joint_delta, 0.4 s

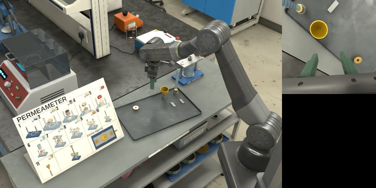R joints -49 48 66 0 66 -24, 500 406 113, 0 -1 -100, -96 29 0, 50. Torso joints 478. Base. Camera -779 572 1140, 76 -6 -65, -7 -100 1

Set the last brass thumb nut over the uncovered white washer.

R422535491502471401500 B500500500
